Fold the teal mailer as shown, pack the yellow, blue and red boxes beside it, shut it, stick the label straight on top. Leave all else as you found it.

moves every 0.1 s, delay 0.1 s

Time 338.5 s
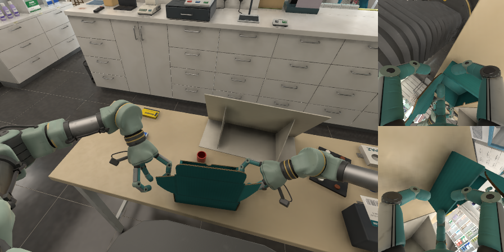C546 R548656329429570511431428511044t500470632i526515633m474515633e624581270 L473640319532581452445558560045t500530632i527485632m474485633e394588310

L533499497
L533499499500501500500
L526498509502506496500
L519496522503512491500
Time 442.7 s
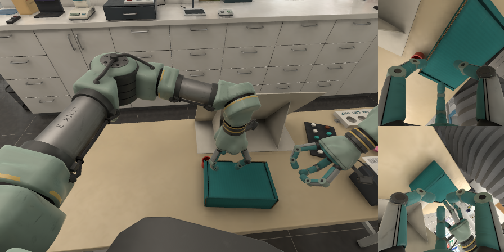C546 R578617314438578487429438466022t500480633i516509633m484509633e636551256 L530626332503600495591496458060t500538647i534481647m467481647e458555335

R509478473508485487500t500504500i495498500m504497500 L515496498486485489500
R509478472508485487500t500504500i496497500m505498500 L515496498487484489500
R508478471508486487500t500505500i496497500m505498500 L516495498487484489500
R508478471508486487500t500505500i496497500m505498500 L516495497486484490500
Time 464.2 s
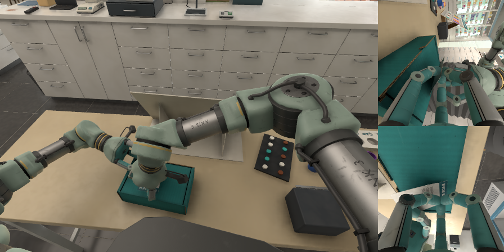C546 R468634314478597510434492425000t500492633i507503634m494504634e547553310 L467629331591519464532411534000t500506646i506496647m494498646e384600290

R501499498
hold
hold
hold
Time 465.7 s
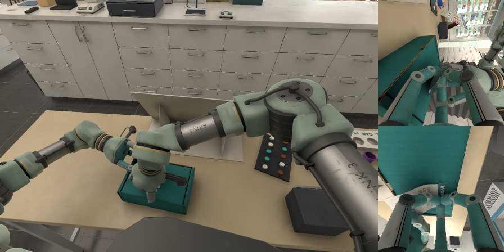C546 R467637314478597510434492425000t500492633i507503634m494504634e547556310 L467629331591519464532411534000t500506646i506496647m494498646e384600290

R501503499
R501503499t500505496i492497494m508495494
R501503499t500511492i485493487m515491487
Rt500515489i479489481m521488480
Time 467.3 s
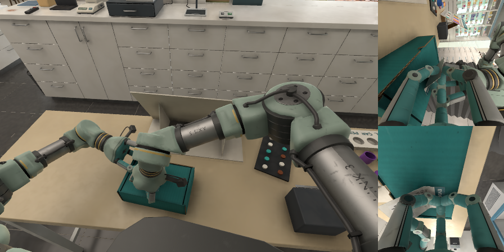C546 R467638315478597510434492425000t500493632i505503632m495503632e546557310 L467628331591519464532411534010t500513646i511491647m489495646e384600291

Ri498498499 L504497513
Rt500503498i494496496m506497495 L504497515i503503499
Rt500509494i488493490m513493489 L504498514i501502500
Rt500514490i482489483m519489482 L502497514i500502500
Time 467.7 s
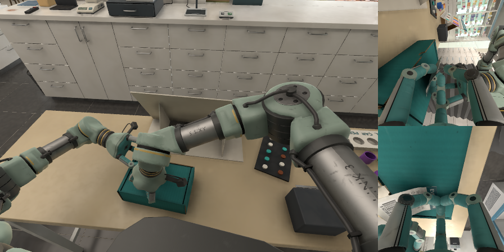C546 R467639315478597510434492425000t500492631i506503632m494503632e546557310 L468628336591519464532411534016t500515646i516492646m487493646e388600294

Rt500515490i481489482m520489482 L492493512
L480488511i499501500
Ri481489482 L469483511i498500500
L465480510
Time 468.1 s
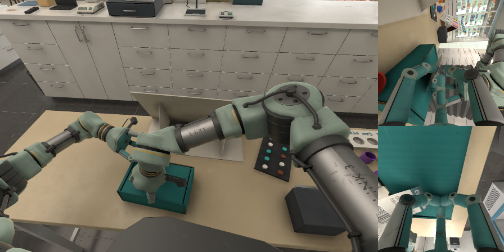C546 R467639314478597510434492425000t500494631i505503632m495503632e546557310 L464625341591519464532411534015t500515647i516493646m487493646e387597297

Rt500512491i482490484m518490484 L464479510
Rt500508494i487493490m513492489 L466480509i498500501
Rt500504497i492496494m507495494 L477486506
Rt500500499i497500499m502498499 L489492502
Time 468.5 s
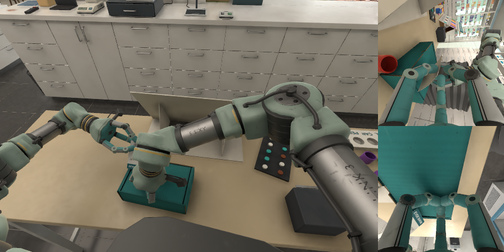C546 R467639315478597510434492425000t500493631i505503632m495503632e546557310 L451619345591519464532411534014t500515647i514493647m487493646e385591298

Rt500500499i498500499 Li499500500
Rm502498498
Rt500501500
hold
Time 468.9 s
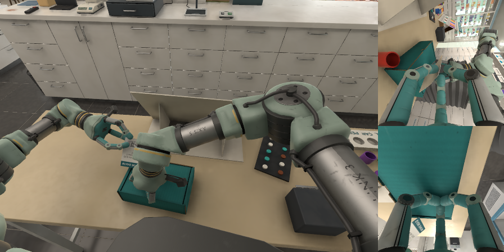C546 R467639315478597510434492425000t500492631i506503632m493503633e547557310 L449618346591519464532411534013t500515647i513493647m487493646e385591298

R501497498 Lt500495500m504502500
R500492499
R502486498 Lt500495500
R505482498 Lt500495500m504502500
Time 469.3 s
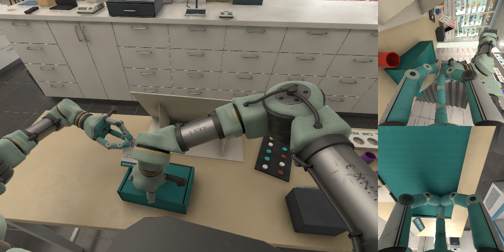C546 R467637314478597510434492425000t500491632i506503632m493503633e547555310 L449618345591519464532411534008t500510647i513493647m490495646e385591298

R511480495499500500500 Lt500495500m504502500
R517480493498500501500 Lt500495500m504502500
R523481491497500501500 Lm504503500
R525481490496499501500 Lt500497498i495503497m504503497
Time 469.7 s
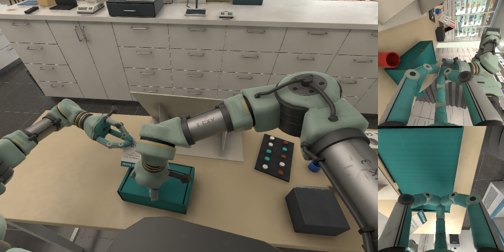C546 R472630313477597508434491425000t500491632i506503632m493503633e553551310 L449618346591519464532411534004t500506648i513493647m493495648e385591298

R521485492 L506499492
R512491494 L515500481t500495498i494504498m505504497
R505496496499500500500 L523501470t500492496i492505497m509506495
R501498498 L527502464t500486492i484509491m517511489
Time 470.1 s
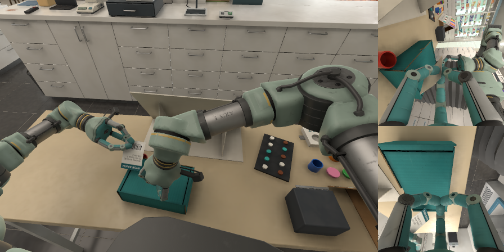C546 R477626311476597505435488425000t500491632i506503632m493503633e558549310 L453618340591519464532411534000t500505647i509495646m494495647e382592294

L526502467t500481488i478513485m524515482
L525503473t500482489i480512486m522514483
Rt500502499 L522504482t500481488i480512485m522514482
L521506489t500483489i481511487m521513484
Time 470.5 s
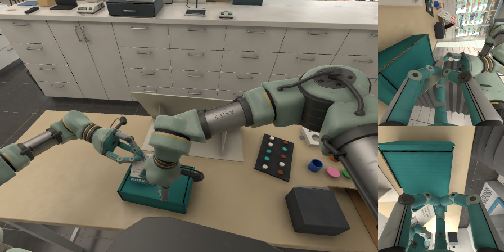C546 R478626311477597505435488425000t500491632i506503632m493503633e559549310 L462620331591519464532411534000t500505646i507496645m495496646e380594289

L516505494
Lt500482489i481511486m521514483
Li480512486m522514483
Lt500481488i480512485m522514482
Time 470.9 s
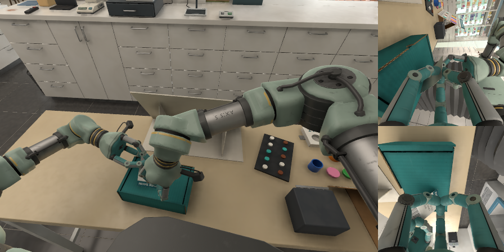C546 R477626311477597505435488425000t500492632i506503632m493503633e559549310 L466621330591519464532411534000t500504646i507496645m495496646e381596289

Li479512485m523515482
Li479513484m523515481
L501498497501502499500t500480487i478513483m524515480
L501496495502504496500i477513482m525516479
L502496493503507494500t500479486
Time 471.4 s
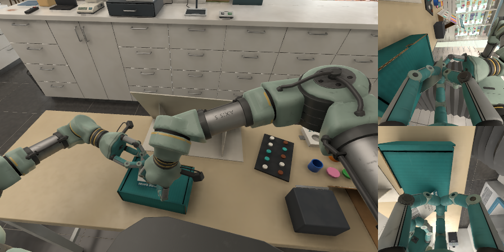C546 R477626311477597505435488425000t500492632i506503632m493503633e559549310 L466621329591518463531411532000t500504646i507496645m495496646e381596289

L502496491503507493500i476514481m526516478
L501498492502506495500
L501501494t500478485i476514480m526517477
L501505498501501499500i475515480m527517477
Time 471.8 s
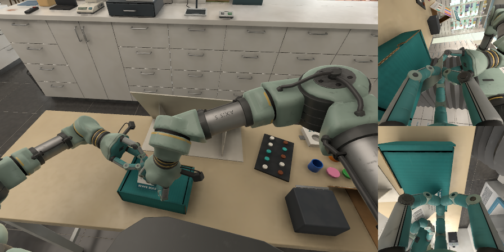C546 R477626311477597505435488425000t500492632i506503632m493503633e559549310 L466621327589513456527408528000t500504646i507496645m495496646e383598290

L501507501t500477484i475515479m527517476
R497501500501500500500 L502507503i474515479m528517475
R491504503503500499500 L502506504m528518475
R485508505505501499500 L502506504
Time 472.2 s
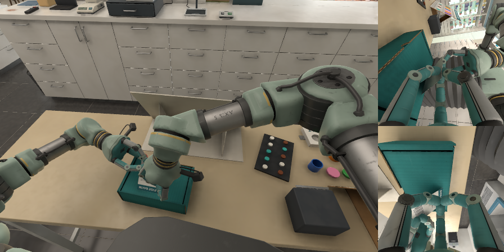C546 R476627312477597506435489425000t500492632i506503632m493503633e557549310 L466624328589513457527408527000t500504646i507496645m495496646e384599291

R482509506506501499500 L501506504
R481510506506501499500t500503499 L502507502
R482510506505500499500 L502507501
R486508505504500499500 L502505500
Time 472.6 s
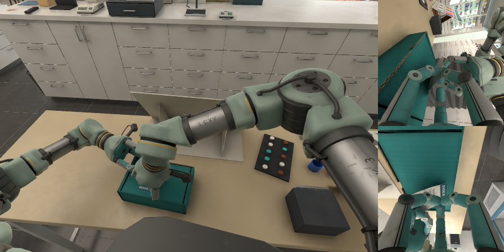C546 R470631314479597512434495425000t500492632i506504632m493503633e549551310 L467627329589513457527408527000t500504646i507496645m495496646e387601292

R492504502503500500500
L501499499
Rt500502499
hold
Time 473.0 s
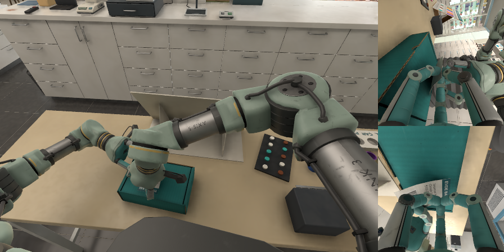C546 R467632315479597515434497425000t500492632i506504632m493503633e546552310 L467627330589513457527408527000t500504646i507496645m495496646e387601293

hold
R501503501
R501508502
R501511502
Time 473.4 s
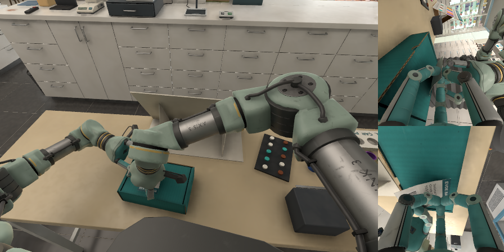C546 R467634316479597515434497425000t500492632i506504632m493503633e546553310 L467627330589513457527408527000t500504646i507496645m495496646e387601293

R501510501e497506500
R501508499
R501506499
R501505498
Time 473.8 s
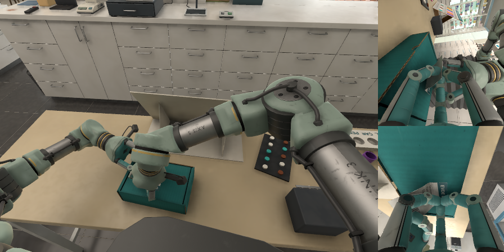C546 R467637316479597515434497425000t500492632i506504632m493503633e545554310 L467627330589513457527408527000t500504646i507496645m495496646e387601293

R501505499
R501505499t500504498i494497496m506496496
R501506499t500509494i488493490m513492489
R501506499t500514490i482489483m519489482
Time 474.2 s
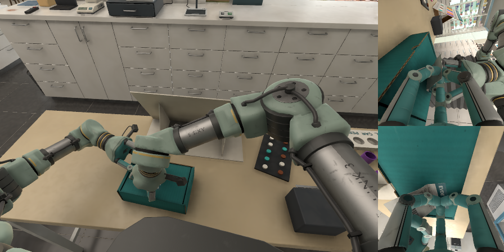C546 R467638317479596515434497425000t500493631i505504631m493503632e545555310 L467627330589513457527408527000t500504646i507496645m495495646e387601293

Rt500514490i481489482m520488481
Rt500514490i481489483m520489482
hold
hold
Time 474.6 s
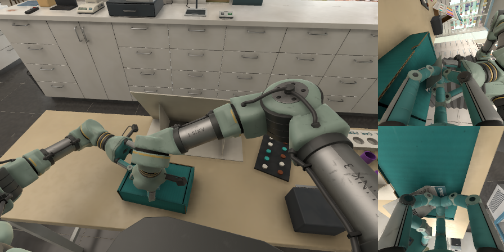C546 R467638317479597515434497425000t500494631i504503631m494503632e545555311 L467627330589513457527408527000t500504646i507496645m495495646e387601293

R501501499t500514490i481488483m521489482
R501497499
R500493499i481488482
R500489498
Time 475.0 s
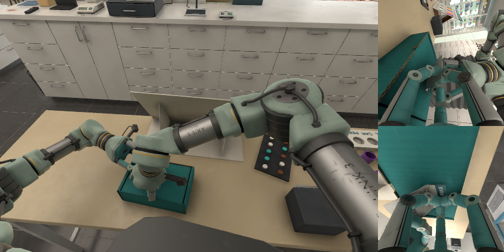C546 R467638316479597515434497425000t500494632i504503632m494503632e545555310 L467627330589513457527408527000t500504646i507496645m495496646e387601293

R501485496t500513490i482489483m519490483
R503484493t500515489i481488481m521489481
R508481490
R512479488
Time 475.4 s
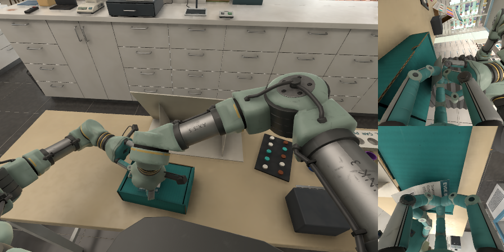C546 R468633315479597515434497425000t500494632i505503632m494503633e547551310 L467627330589513457527408527000t500504646i507496645m495496646e387601293

R514476487
R514478487
R510484490t500512490i482490483m519490483
R505492494t500508493i487493488m514492488
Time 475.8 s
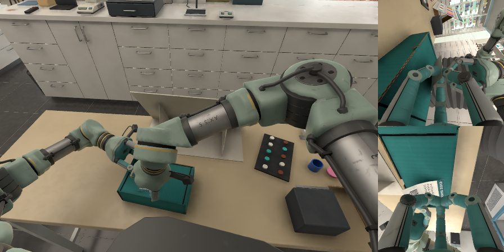C546 R473625311478596515434497425000t500494632i505503632m494503633e551545310 L467627330589513457527408527000t500504646i507496645m495496646e387601293

Rt500504497i492496494m508495494
Rt500500499i498499498m503498498
Rm502498498
R502499499500502499500t500501499m503498497
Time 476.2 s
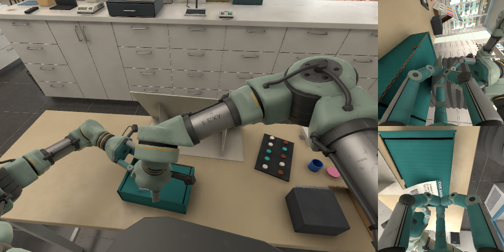C546 R473625310479597515434497425000t500492632i506504633m493503634e551545310 L467627330589513457527408527000t500504646i507496645m495496646e387601293

R508499501497508498500
R515499503494514495500
R520499505492519494500
R521500506492520493500
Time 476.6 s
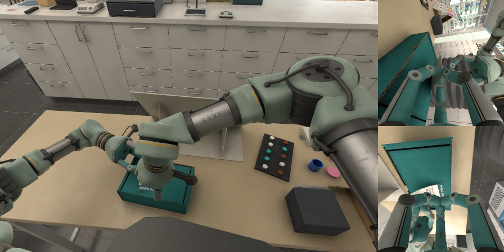C546 R477625312485598512424496435000t500492632i506504633m493503633e552545310 L467627330589513457527408527000t500504646i507496645m495496646e387601293

R521500507492521493500
R521500506492521493500
R521500506492521493500
R520500505492520493500
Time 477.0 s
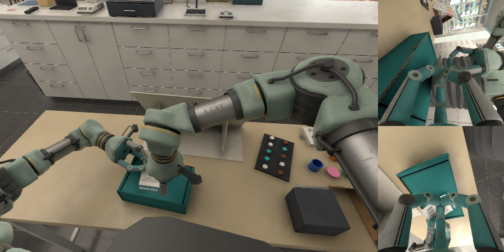C546 R485625314496600504410498457000t500492632i506504633m493503633e554545310 L467627330589513457527408527000t500504646i507496645m495496646e387601293

R515499503495514495500
hold
hold
hold
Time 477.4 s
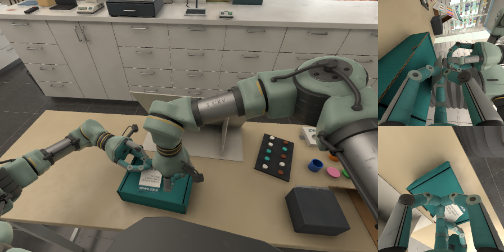C546 R488625315500600500405500469000t500492632i506504633m493503633e555545310 L467627330589513457527408527000t500504646i507496645m495496646e387601293

Ri498498498
Rt500489506i496497501m505497501
Ri511506507m489506507
Ri512507507m489507507
Ri512508507m488508507
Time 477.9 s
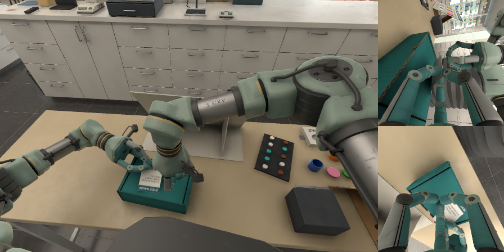C546 R488625315501600500405500469011t500482638i510505637m489504638e555545310 L467627330589513457527408527000t500504646i507496645m495496646e387601293

Rt500500501m493505505
Ri504503504m496504504
Ri504502503m496503503
Rt500498503i503502504m497502503
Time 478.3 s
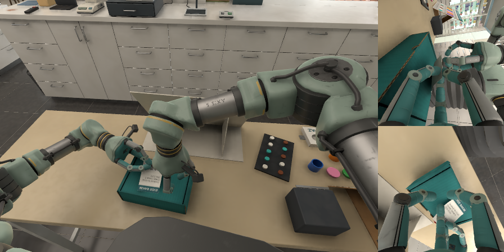C546 R488625315501600500405501469027t500482639i520512644m479511644e555545310 L467627330589513457527408527000t500504646i507496645m495496646e387601293

Rt500493507i503501503
Rt500492507
hold
hold
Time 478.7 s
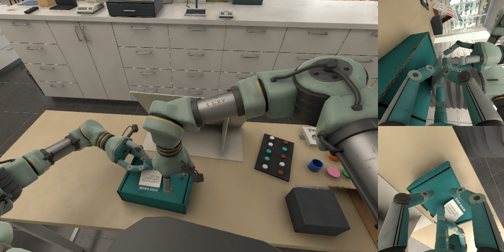C546 R488625315501600500405500469037t500474646i523513647m477513647e555545310 L467627330589513457527408527000t500504646i507496645m495496646e387601293

R501505499500500501500
R501511499
R502516499500500501500
R502516499500500501500
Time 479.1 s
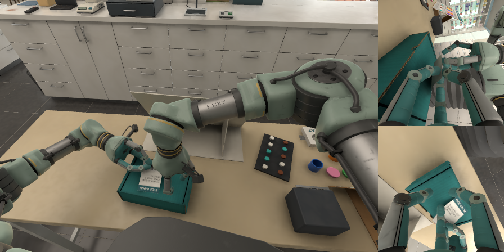C546 R488628315500600500405500469038t500473647i523513647m477513647e555548310 L467627330589513457527408527000t500504646i507496645m495496646e387601293

R502515499
R501512499501500501500
R501509499
R501507498
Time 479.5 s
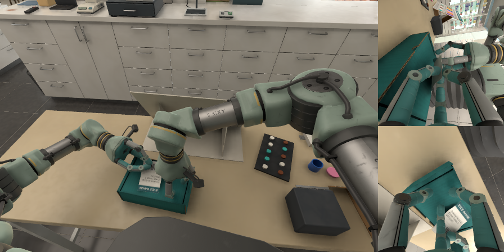C546 R488634315499600500405499469038t500473647i523513647m477513647e556552310 L467627330589513457527408527000t500504646i507496645m495496646e387601293

R501505499e499502500
R501505499 L501498498
Ri500501500 L500495497
Ri500502501 L500493495
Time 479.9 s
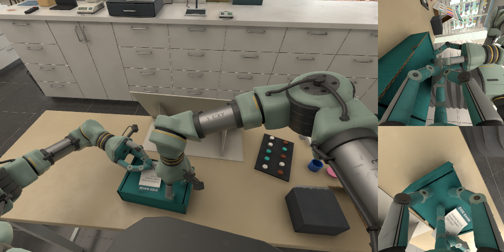C546 R488635316498600500405499469037t500473647i523512646m477513647e555552311 L467627330589513457527408527000t500504646i507496645m495496646e387601293

Ri500503502 L500490494
L500490494
Ri500503503 L499490494
L499490495
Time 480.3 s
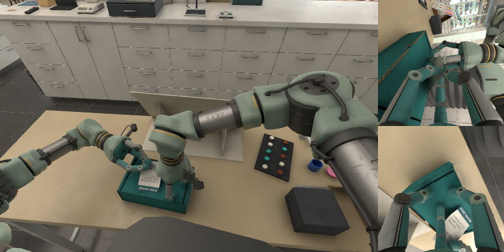C546 R488635316499600500405499469037t500474647i523513646m477513647e555552311 L466624328589513457527408527000t500504646i507496645m495496646e384599292

Ri499503503 L500490495
Ri500504503 L500490496
Ri501504503 L500490496
R501505500501500500500i502505502 L500490497
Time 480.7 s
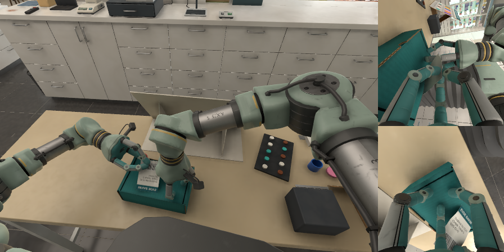C546 R488635316498600499405498469036t500473647i522512647m477513647e555552311 L466621327589513457527408527000t500504646i507496645m495496646e383598291

Ri504506502 L500489498
L501490498
Ri505507502 L501492499
Ri506508502
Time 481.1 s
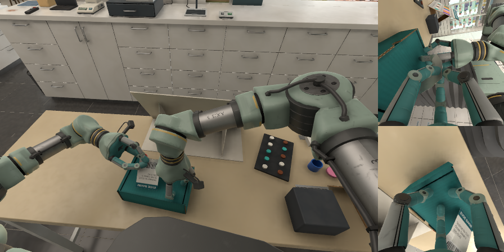C546 R488635316498600499405498469037t500474647i522513646m477513647e555552311 L466618326589513457527408527000t500504646i507496645m495496646e382597290

hold
Rt500499500i506507503
hold
R500503499t500498500i504505503
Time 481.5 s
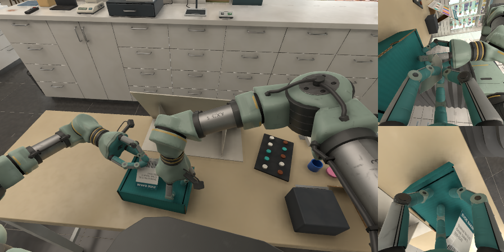C546 R488635316499600499405498469037t500474646i523514646m477513647e555552311 L466617326589513457527408527000t500504646i507496645m495496646e382597290

R500501499i502504503 L500502499
R501499498 L501506500
R501496497t500501500i500500501 L501508501
R501493494 L501508502
R500491491502500500500i500499500 L501507502
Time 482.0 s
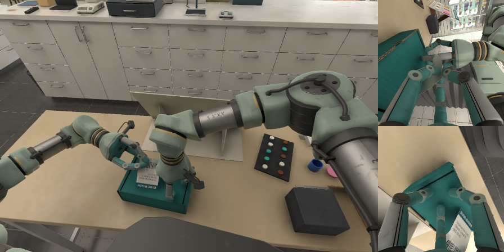C546 R489635315499600500405499468038t500473646i523514647m477513647e556551310 L466620327589513457527408527000t500504646i507496645m495496646e383598290

R498489488 L502507502
R496490486503500500500 L502506502
R493490484504500499500 L502506503
R492491483505500499500 L502506504
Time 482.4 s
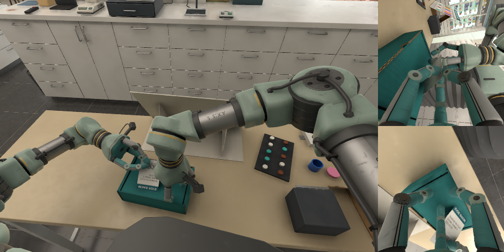C546 R488631311499600502405499468037t500474646i523513647m477513647e554548310 L466623328589513457527408527000t500504646i507496645m495496646e384599291

R492491484504500499500 L502506504
R495494489 L502507503
R497496494 L502507503
R491498499502500500500 L502506502
